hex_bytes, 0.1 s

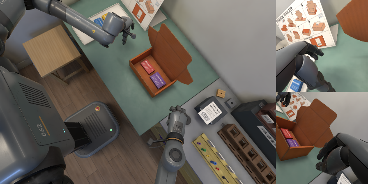R 197 650 56, 15 91 38, 31 -41 86, 7, tips 16 35 124, 24 58 125, 6 58 125, -14 59 121. L -21 684 495, 0 100 0, -34 0 -94, 90, tips 17 7 124, 28 -100 125, 6 -100 125, -17 -100 121. Base. Camera 1595, 5 97 23, 100 -6 0

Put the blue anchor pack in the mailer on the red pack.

800800800800800800EE18008008008008008008008008008008008006C37538467FE7F66B6102800800800800800800800800800800800800800800800
